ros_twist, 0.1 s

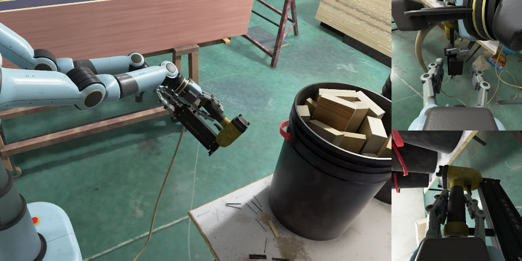R 756 -173 895, 62 -58 -53, -59 11 -80, 35. L 654 -61 869, 36 -83 -43, -80 -51 32, 59. Camera 162 -917 1645, 43 62 -66, 86 -49 10

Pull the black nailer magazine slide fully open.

right_twist: {linear: {x: 0.000, y: 0.000, z: 0.000}, angular: {x: 0.00, y: 0.00, z: 0.00}}
right_gripper: {position: 0.000}
left_twist: {linear: {x: -0.002, y: -0.008, z: 0.000}, angular: {x: 0.00, y: 0.00, z: 0.00}}
left_gripper: {position: 0.019}
